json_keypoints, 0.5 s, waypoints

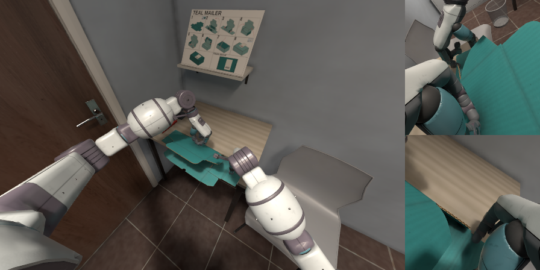R 641 -10 803, 2 7 -100, 99 -16 1, 32, tips 20 22 153, 22 94 154, 9 55 91. L 685 196 875, 1 17 -98, 9 98 17, 0, tips 22 -45 149, 27 -59 147, 9 -54 82. Base. Head 18 44. Camera 207 23 1423, 69 22 -69, 30 -95 0
{"right": {"points": [638.6, -18.7, 922.4, 615.0, -6.1, 802.5, 666.5, -14.4, 802.8], "thumb": [20.0, 21.8, 152.7], "index": [21.7, 94.1, 154.4], "middle": [8.6, 54.5, 91.4]}, "left": {"points": [683.0, 175.5, 993.6, 685.7, 206.0, 877.1, 683.8, 186.4, 873.7], "thumb": [21.7, -45.0, 148.9], "index": [26.8, -59.1, 147.2], "middle": [8.6, -54.4, 81.9]}, "base": [0.0, 0.0, 0.000], "head": [0.306, 0.764]}

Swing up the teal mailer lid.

{"right": {"points": [635.7, -17.0, 917.7, 610.8, -4.7, 798.0, 663.7, -12.9, 798.1], "thumb": [21.3, 21.8, 152.9], "index": [21.9, 94.4, 154.7], "middle": [8.6, 54.5, 91.5]}, "left": {"points": [681.3, 177.6, 992.2, 684.5, 216.4, 877.0, 681.0, 178.2, 870.6], "thumb": [21.5, -30.2, 153.3], "index": [23.2, -85.9, 154.7], "middle": [8.6, -54.2, 92.7]}, "base": [-0.6, 0.9, 0.002]}
